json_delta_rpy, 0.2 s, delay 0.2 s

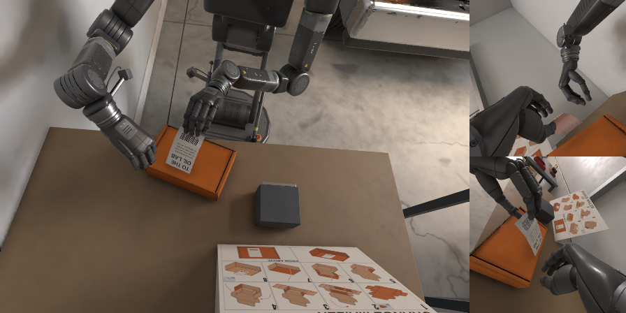R 611 -180 941, 13 -3 -99, 32 95 1, 6, tips 15 36 124, 21 57 125, 4 57 125, -13 58 122, -27 60 110. L 518 -74 963, 87 -13 -47, -45 15 -88, 17, tips 15 -30 124, 21 -62 125, 4 -62 126, -13 -62 122, -28 -65 109. Base. Camera 854 47 1570, -43 2 -90, -18 98 10

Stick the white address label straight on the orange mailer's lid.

{"right": {"grip": 0.07}, "left": {"position": {"x": 0.6, "y": 0.0, "z": 0.1}, "grip": 0.17}}
